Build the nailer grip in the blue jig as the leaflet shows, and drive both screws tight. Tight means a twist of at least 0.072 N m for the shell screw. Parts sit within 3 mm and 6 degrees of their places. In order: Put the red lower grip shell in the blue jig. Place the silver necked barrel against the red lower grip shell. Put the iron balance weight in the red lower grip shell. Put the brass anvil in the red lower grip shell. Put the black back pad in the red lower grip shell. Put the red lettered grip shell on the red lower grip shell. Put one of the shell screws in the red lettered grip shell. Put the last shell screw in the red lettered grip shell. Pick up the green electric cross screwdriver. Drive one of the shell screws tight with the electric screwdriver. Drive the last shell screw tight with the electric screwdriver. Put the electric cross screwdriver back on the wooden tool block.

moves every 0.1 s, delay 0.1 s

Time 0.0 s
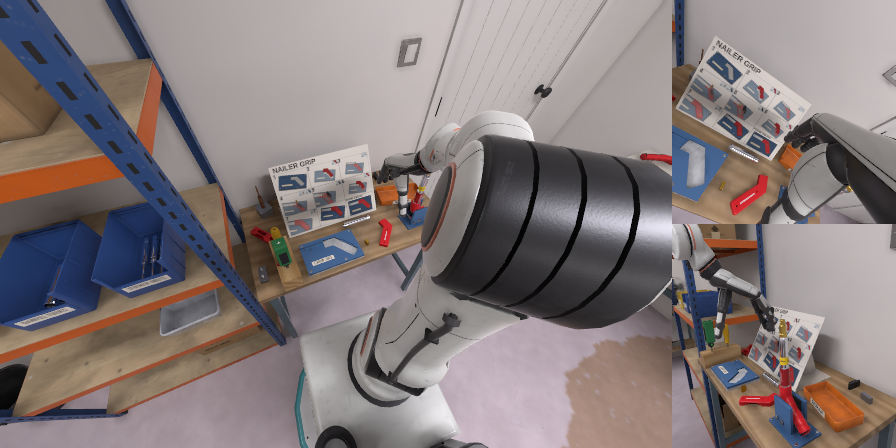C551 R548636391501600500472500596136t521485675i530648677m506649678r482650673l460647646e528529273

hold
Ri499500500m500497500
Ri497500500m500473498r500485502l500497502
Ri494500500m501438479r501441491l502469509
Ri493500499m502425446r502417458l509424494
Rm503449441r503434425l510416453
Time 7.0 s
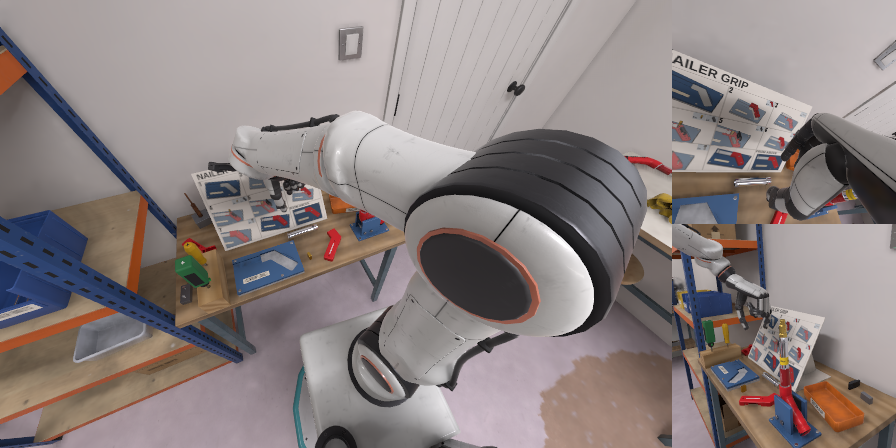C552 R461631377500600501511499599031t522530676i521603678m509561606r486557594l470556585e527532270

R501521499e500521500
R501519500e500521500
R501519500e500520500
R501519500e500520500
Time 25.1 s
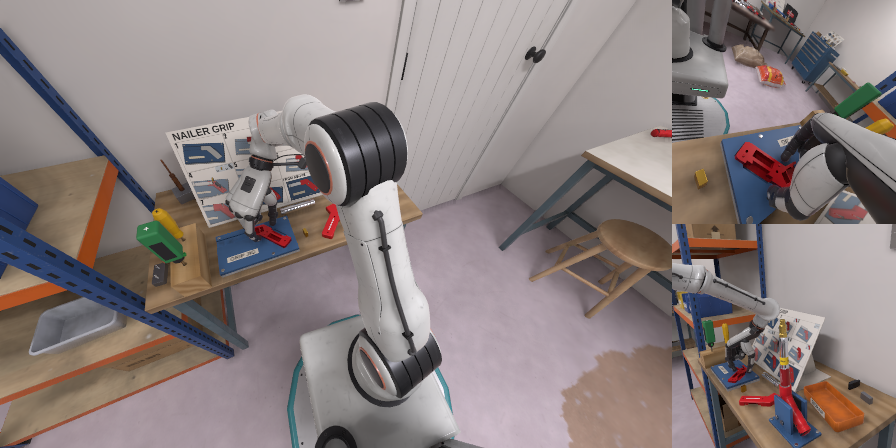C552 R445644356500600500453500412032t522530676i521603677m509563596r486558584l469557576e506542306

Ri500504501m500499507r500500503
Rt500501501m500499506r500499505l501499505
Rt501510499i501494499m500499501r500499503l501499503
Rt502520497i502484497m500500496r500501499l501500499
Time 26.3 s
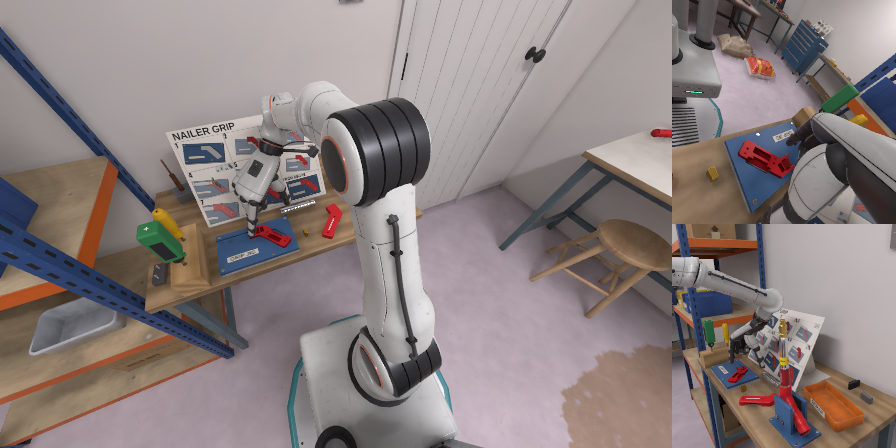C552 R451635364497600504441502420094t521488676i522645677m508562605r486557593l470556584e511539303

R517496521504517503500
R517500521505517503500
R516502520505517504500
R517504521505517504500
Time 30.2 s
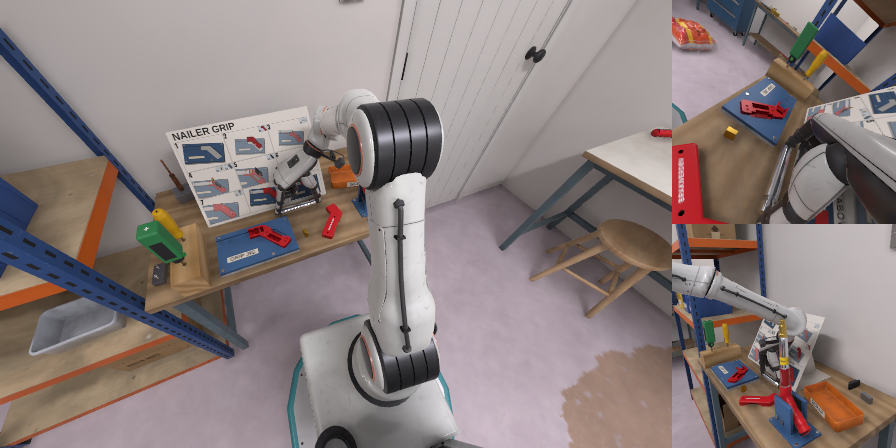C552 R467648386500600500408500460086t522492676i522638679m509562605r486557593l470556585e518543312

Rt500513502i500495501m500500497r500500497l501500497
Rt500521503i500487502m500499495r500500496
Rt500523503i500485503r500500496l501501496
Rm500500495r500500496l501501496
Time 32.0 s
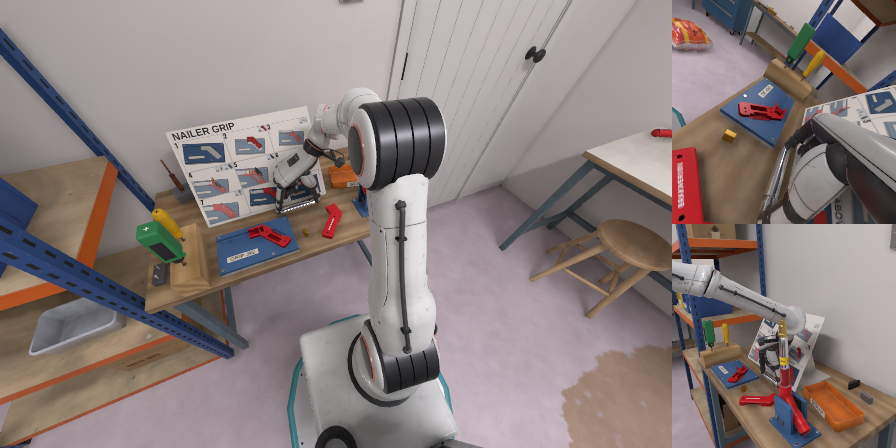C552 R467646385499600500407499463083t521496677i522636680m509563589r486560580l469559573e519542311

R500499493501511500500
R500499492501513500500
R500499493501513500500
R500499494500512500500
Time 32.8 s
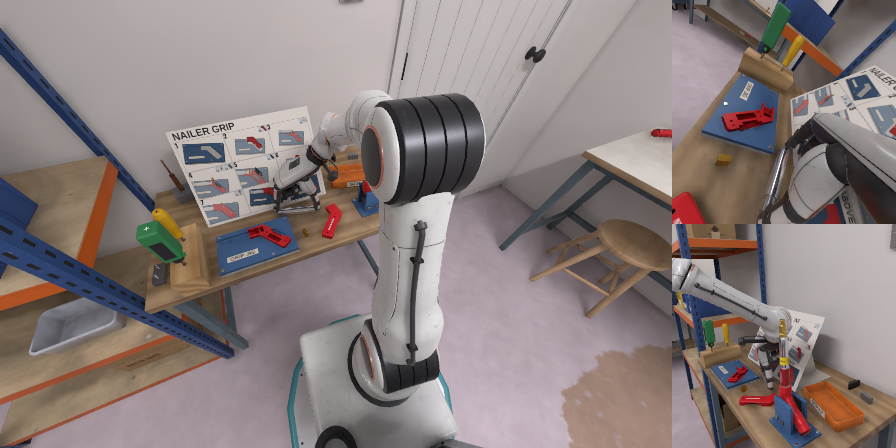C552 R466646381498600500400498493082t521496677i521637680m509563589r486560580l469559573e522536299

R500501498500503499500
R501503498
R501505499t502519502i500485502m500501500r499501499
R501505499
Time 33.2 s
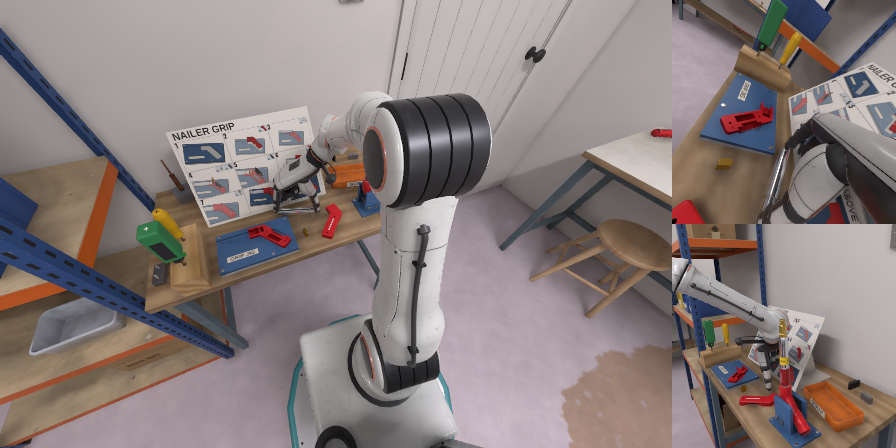C552 R466646381498600500400499496083t521496677i521637680m509563589r486560580l469559573e522535298

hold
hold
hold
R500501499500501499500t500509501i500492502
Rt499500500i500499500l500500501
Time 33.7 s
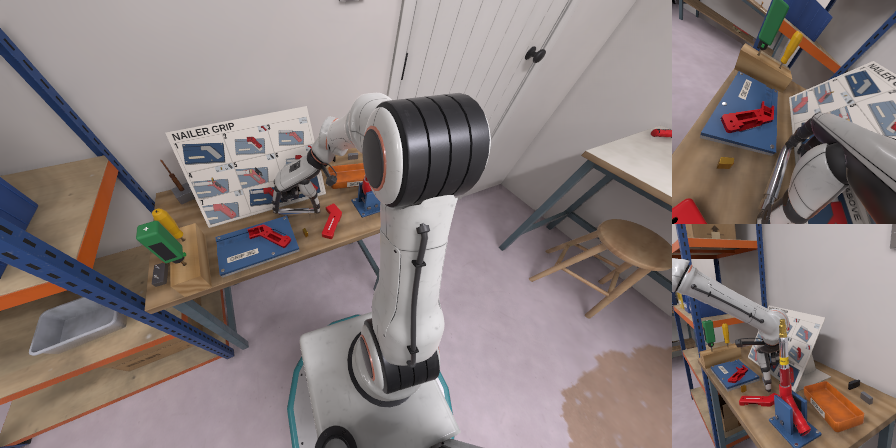C552 R466647380498600500400498496083t522496677i521637679m509564589r485561579l469559572e522536298

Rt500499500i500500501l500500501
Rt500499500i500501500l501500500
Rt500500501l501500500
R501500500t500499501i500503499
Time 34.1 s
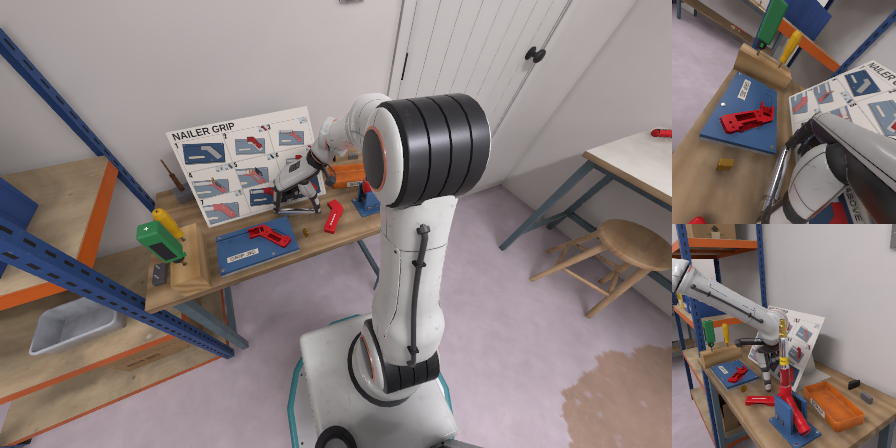C552 R466648380499600500400499497087t522493677i521638679m509564589r485561579l469559573e522536298

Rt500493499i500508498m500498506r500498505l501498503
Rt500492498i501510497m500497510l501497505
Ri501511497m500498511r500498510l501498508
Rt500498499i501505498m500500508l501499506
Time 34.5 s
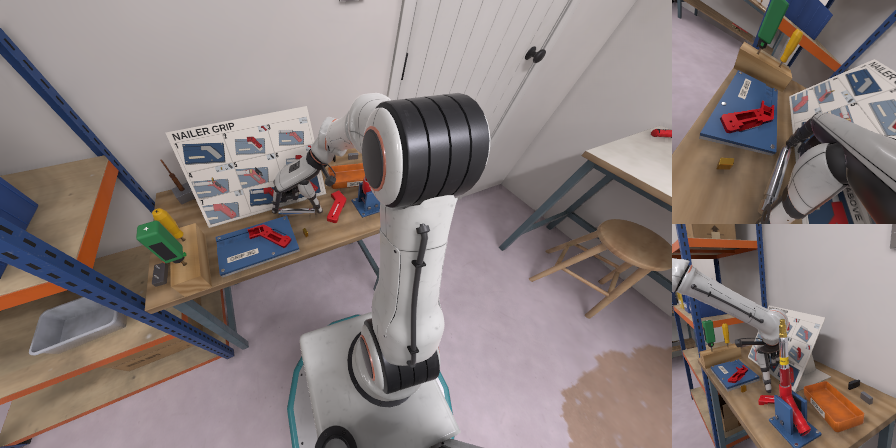C552 R466648380499600500400499497095t522486676i521644678m509562595r485559583l469557576e522536298

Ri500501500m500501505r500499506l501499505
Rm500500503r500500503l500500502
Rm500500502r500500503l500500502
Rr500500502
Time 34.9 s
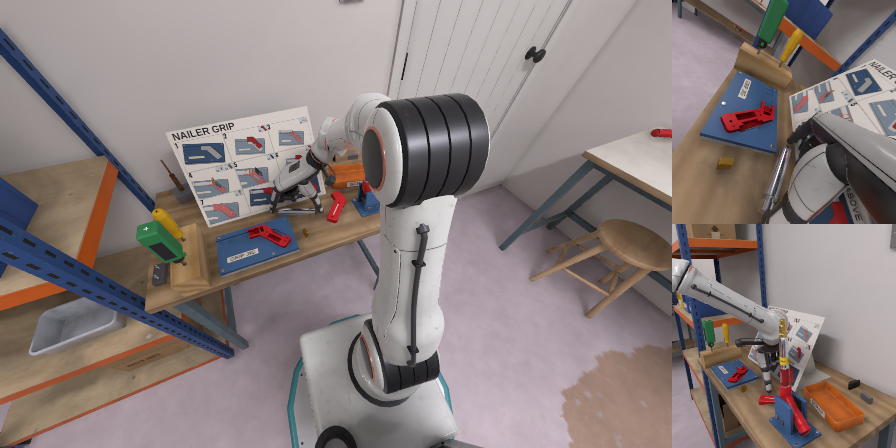C552 R466648380499600500400499497099t522485675i522649676m509562604r486558592l469556583e522536298

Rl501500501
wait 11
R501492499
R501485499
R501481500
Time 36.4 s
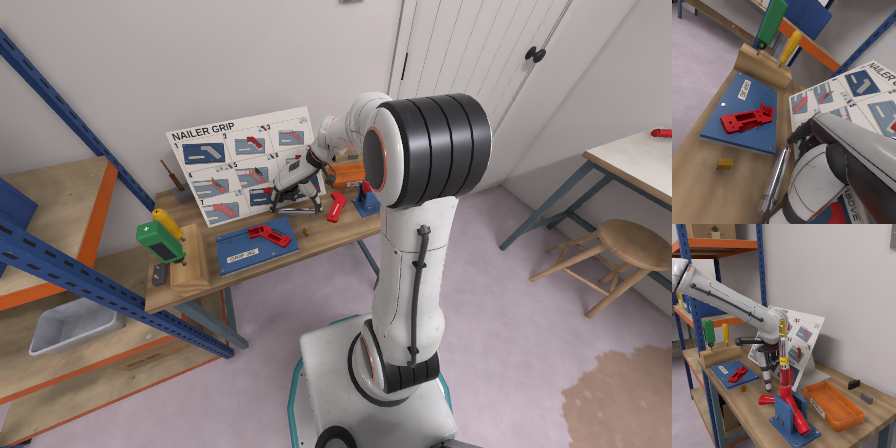C552 R466646380499600500400499497099t522485675i522649676m509562605r486557594l470556584e522535297

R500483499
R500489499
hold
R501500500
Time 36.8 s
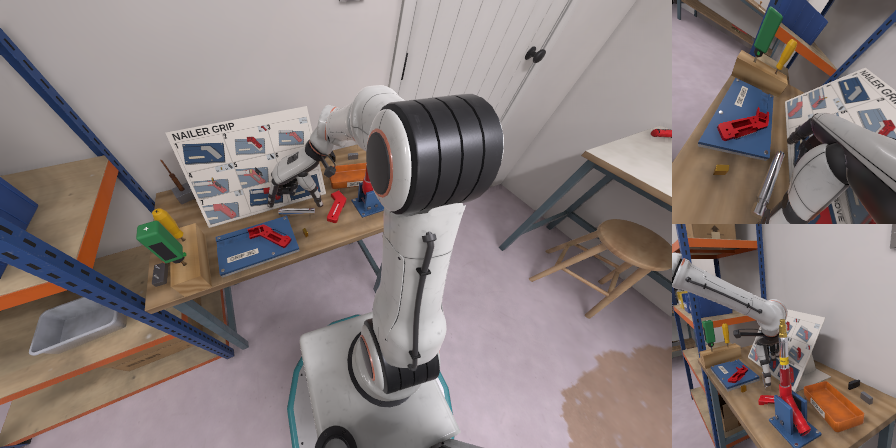C552 R466640380499600501400499497099t522485675i522649676m509562605r486557594l470556584e523534295

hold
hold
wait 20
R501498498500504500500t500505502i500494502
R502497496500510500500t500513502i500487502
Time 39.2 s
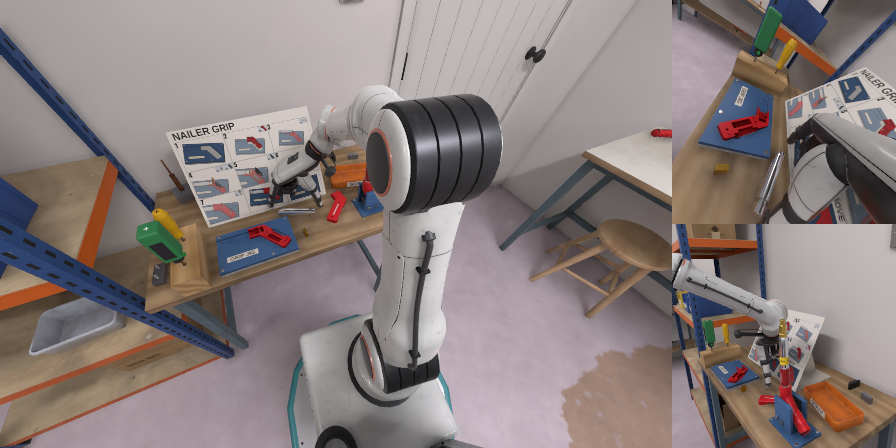C552 R466640380499600500400499497099t522485675i522649676m509562605r486557594l470556584e523535295

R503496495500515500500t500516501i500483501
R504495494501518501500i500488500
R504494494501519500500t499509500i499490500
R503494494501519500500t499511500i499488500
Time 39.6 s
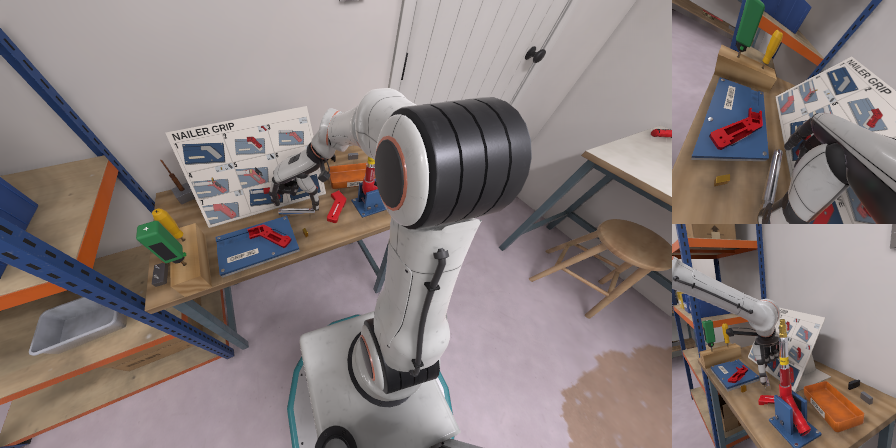C552 R467639379499600500402499518074t522501677i522630678m509562605r486557594l470556584e524532287

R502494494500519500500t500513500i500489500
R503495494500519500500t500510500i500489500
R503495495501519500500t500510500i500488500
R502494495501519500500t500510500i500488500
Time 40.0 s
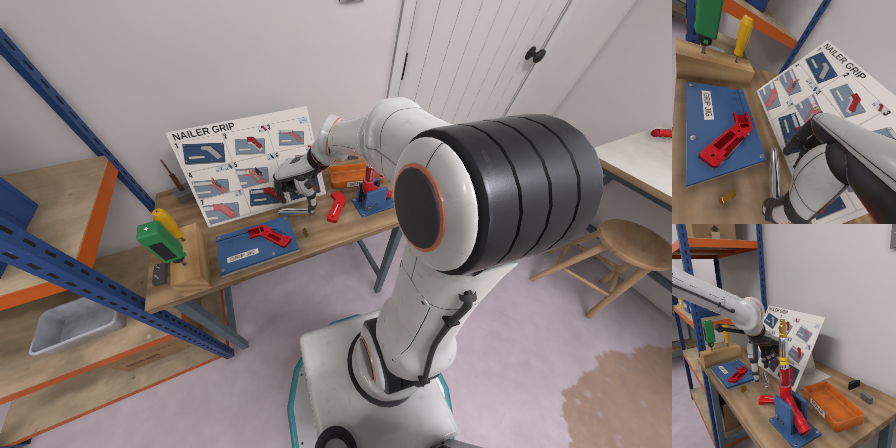C552 R468637377499600500411499545053t521515677i521616678m509562605r486557594l470556584e527530276

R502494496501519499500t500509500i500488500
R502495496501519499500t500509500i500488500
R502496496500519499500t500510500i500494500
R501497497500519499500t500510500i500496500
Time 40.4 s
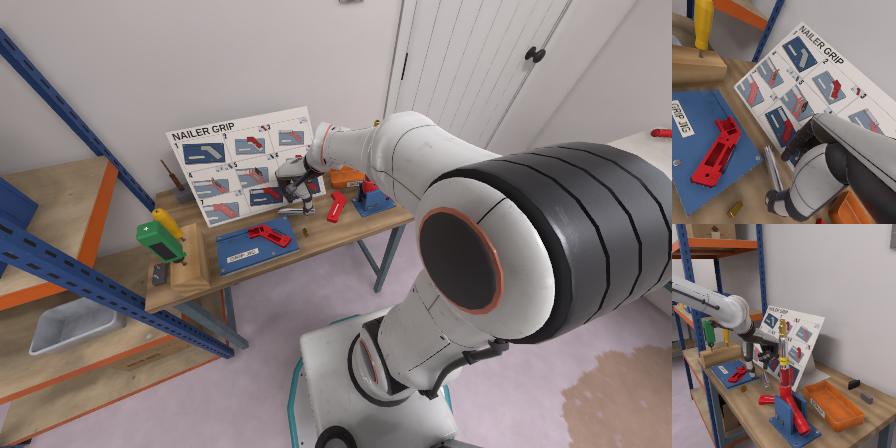C552 R469635375499600501428499569034t521526677i521600678m509562605r486557594l470556584e530530267

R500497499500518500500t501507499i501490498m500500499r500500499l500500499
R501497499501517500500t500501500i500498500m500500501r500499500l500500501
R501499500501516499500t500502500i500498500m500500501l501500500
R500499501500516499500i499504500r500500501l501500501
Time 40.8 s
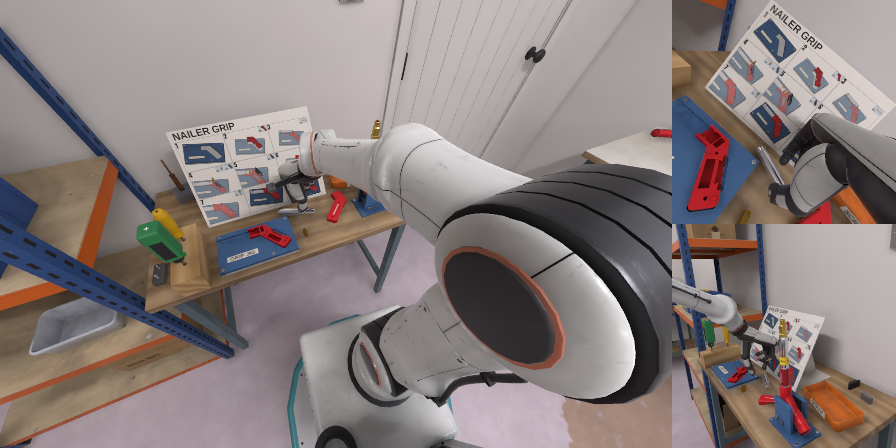C552 R469634374498600501450499586020t522536676i522592678m509562605r486557593l469555584e532530262

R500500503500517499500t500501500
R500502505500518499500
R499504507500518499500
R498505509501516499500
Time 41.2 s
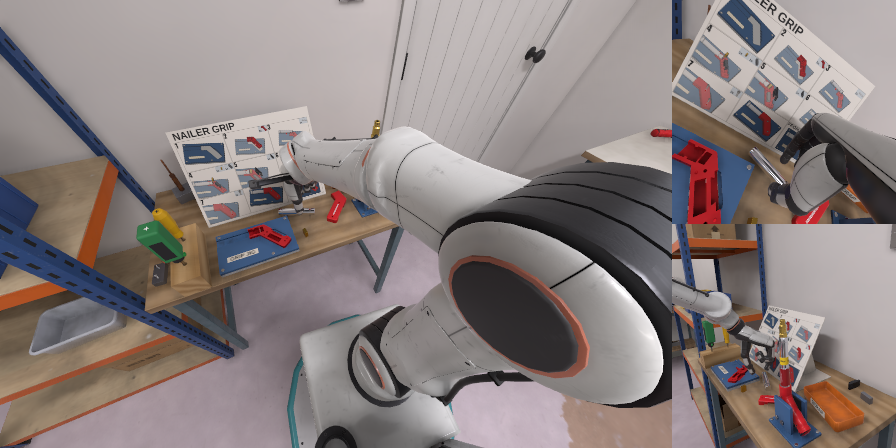C552 R469634375499600501473499596021t522537677i521596678m509562606r486557594l470555585e532530263

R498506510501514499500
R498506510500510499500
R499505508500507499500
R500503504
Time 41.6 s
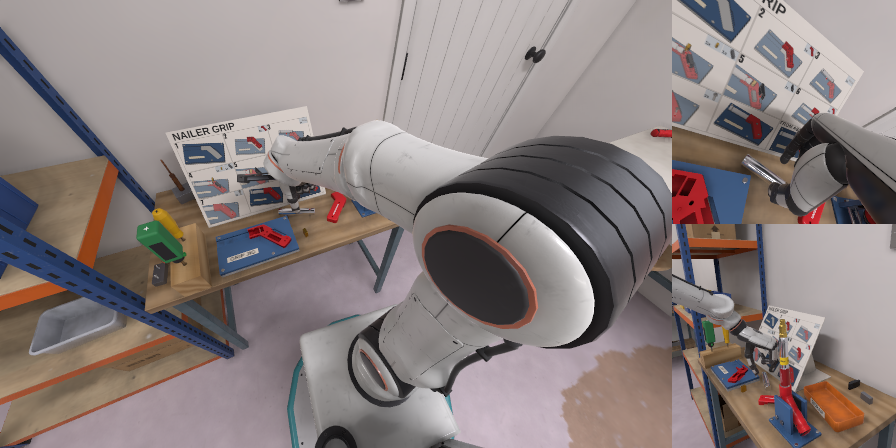C552 R468637380499600501494499600021t522536677i521596678m509562606r486557594l470555585e529530269

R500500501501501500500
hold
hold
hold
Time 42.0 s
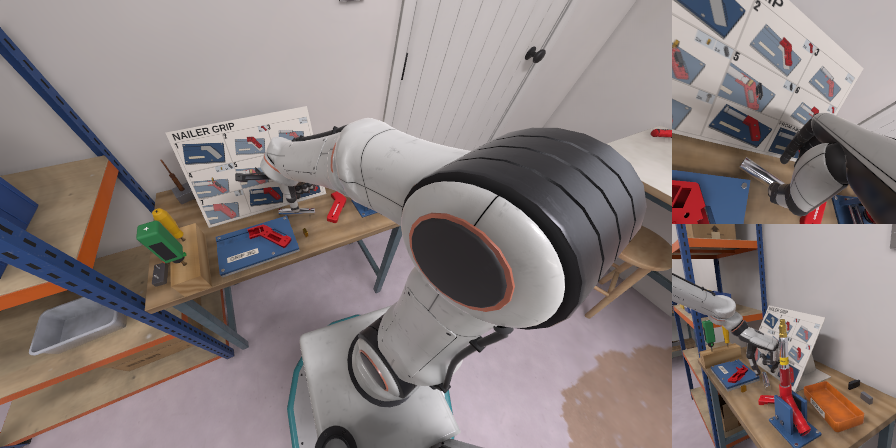C552 R468638381500600501497499600021t522536677i521596678m509562606r486557594l470555585e528530270

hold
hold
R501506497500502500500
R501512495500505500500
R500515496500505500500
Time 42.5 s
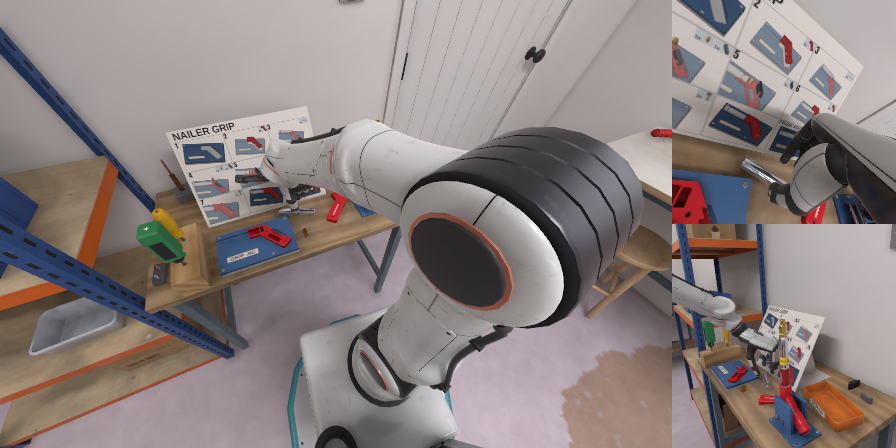C552 R468640380500600501499499600021t522536677i521596678m509562606r486557594l470555585e528530270

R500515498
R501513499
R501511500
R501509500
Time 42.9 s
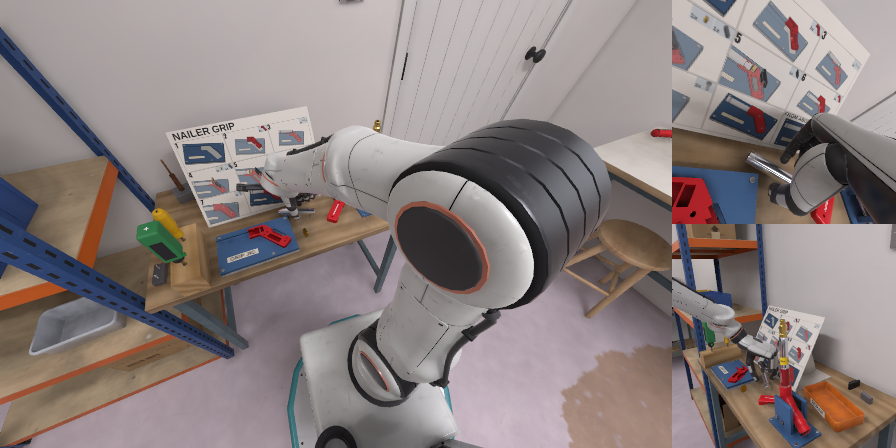C552 R468646379500600501502499600021t522536677i521596678m509562606r486557594l470555585e526530273

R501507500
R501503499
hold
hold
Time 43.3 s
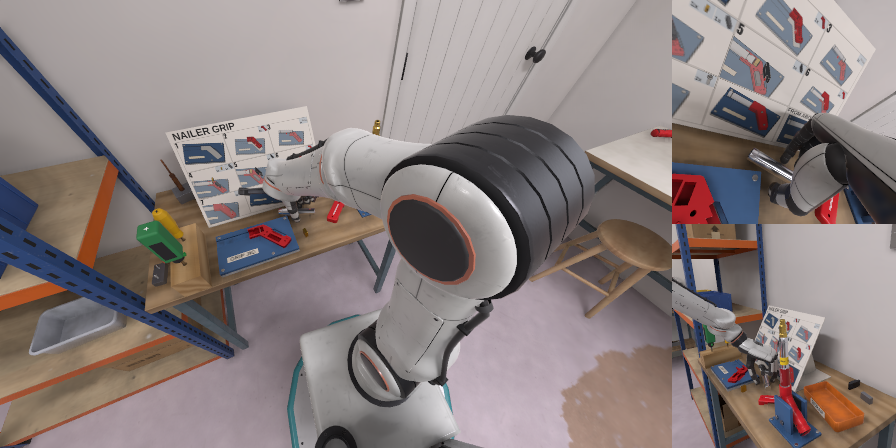C552 R468648379500600501502499600021t522536677i521596678m509562606r486557594l470555585e525530274

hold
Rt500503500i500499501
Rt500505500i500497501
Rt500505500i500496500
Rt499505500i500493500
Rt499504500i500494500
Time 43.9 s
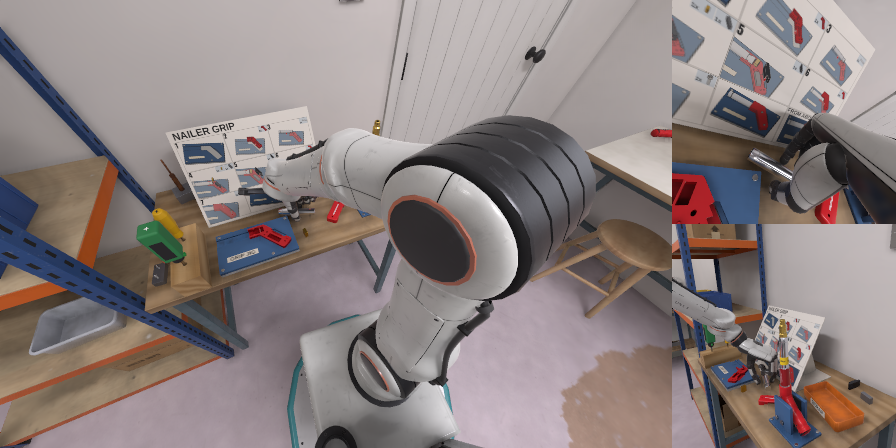C552 R468648379500600501502499600016t522541677i522594678m509562606r486557594l470555585e525530274

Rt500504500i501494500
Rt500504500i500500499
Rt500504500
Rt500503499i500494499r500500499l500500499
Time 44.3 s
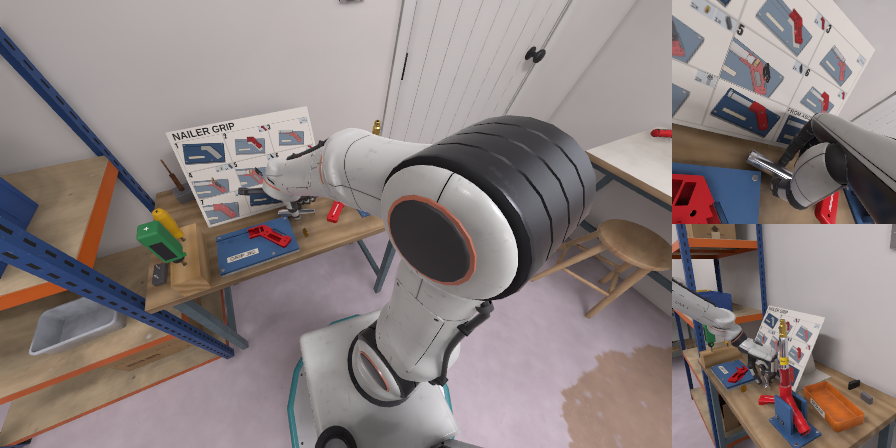C552 R468648379500600501502499600008t521546677i522589678m509562606r486557594l470555585e525530274

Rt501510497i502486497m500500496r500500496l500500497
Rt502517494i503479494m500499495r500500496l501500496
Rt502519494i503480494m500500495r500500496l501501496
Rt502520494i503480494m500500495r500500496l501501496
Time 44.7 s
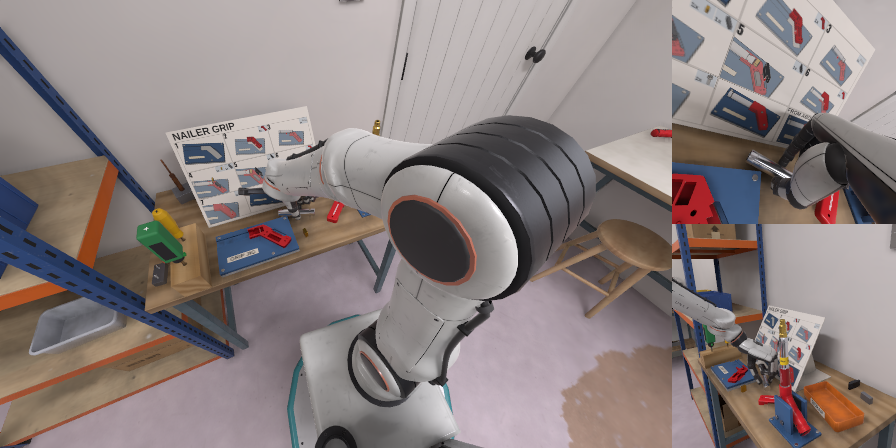C552 R468648379500600501502499600006t521547676i522586678m509562602r486557591l470556582e525530274

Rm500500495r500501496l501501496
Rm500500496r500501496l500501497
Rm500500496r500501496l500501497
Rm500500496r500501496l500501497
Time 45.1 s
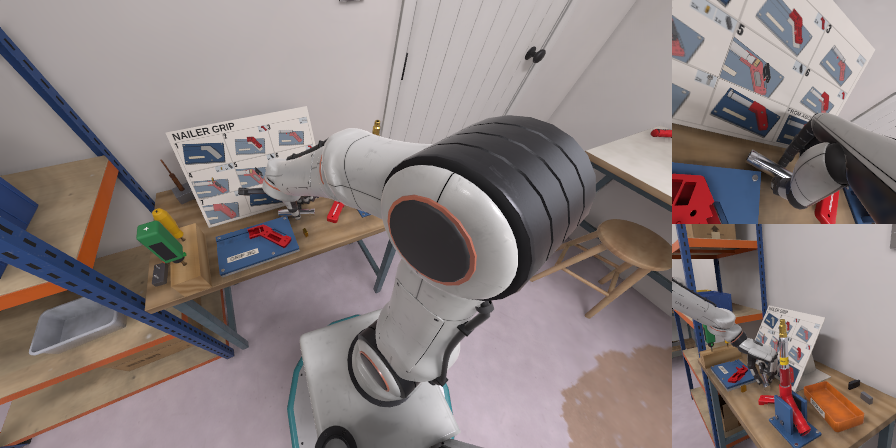C552 R468648379500600501502499600006t521547676i522586678m509562596r486558586l470557577e525530274

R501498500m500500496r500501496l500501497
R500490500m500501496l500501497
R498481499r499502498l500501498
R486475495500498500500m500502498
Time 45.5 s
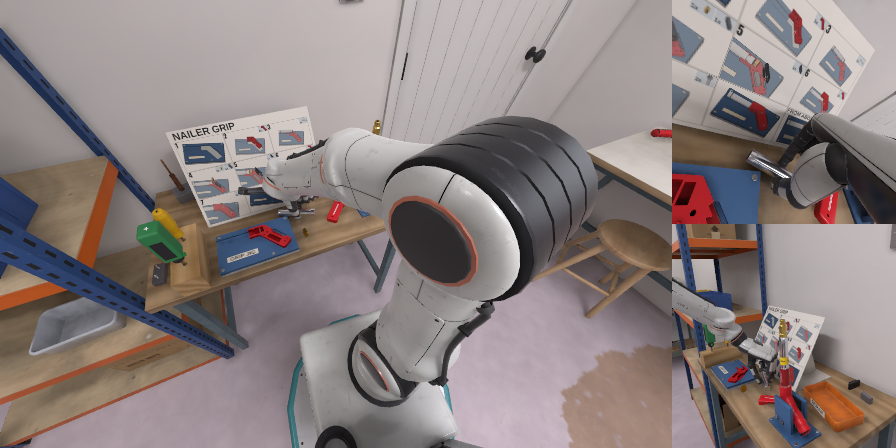C552 R468647379500600501502499600006t521547676i522586678m510563591r486558581l469559573e525530274

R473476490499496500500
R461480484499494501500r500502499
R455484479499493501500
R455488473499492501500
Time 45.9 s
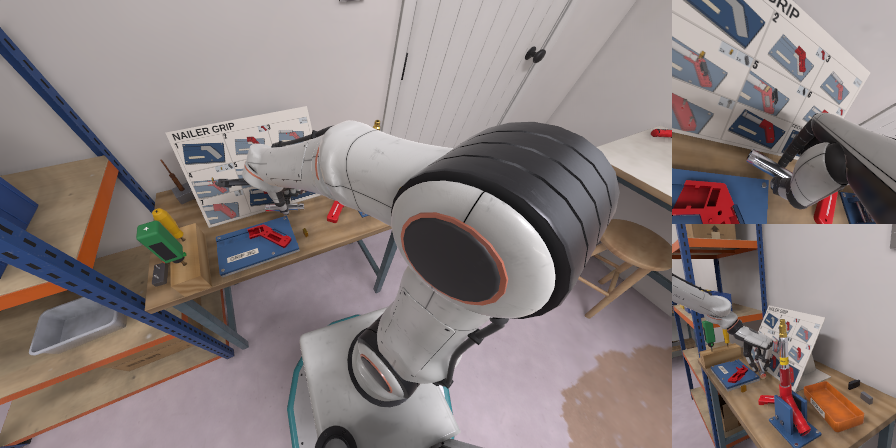C552 R457638375499600501497499600007t521547676i522586678m510564589r486560580l469559572e526530272

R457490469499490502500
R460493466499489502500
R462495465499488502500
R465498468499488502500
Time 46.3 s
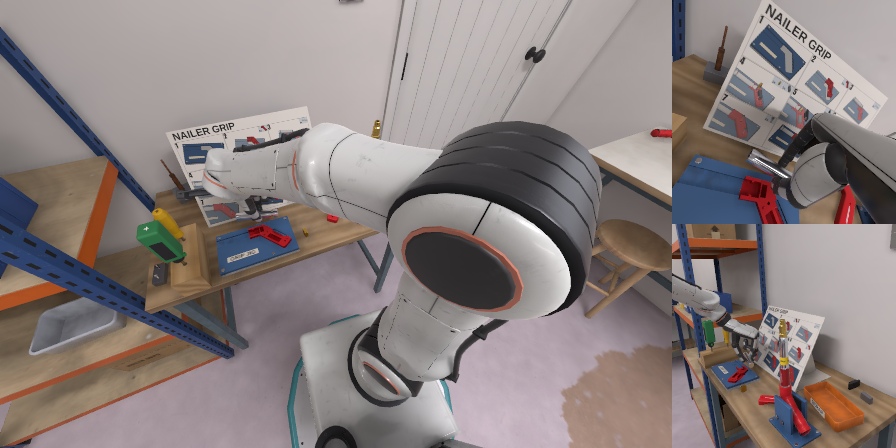C552 R439634363498600501484499599007t521547676i522586678m510564589r486561579l469559572e525530271

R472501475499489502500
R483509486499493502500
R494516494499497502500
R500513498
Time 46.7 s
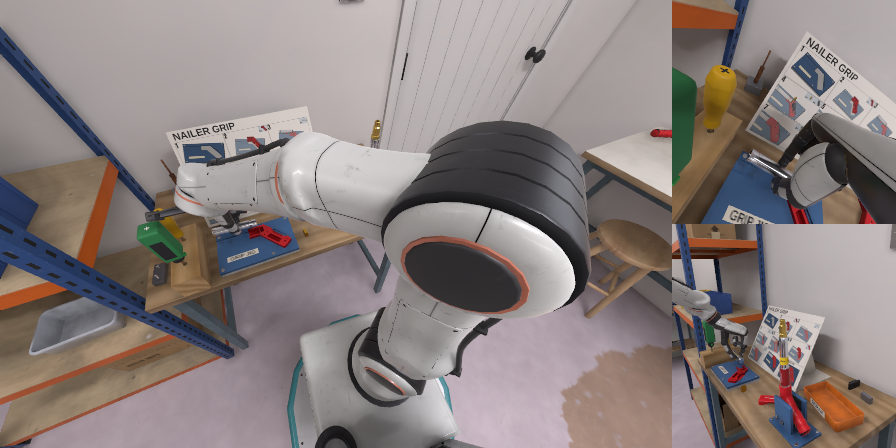C552 R426635352497600501470499595007t521547676i522586678m510564589r486561579l469559572e524530272

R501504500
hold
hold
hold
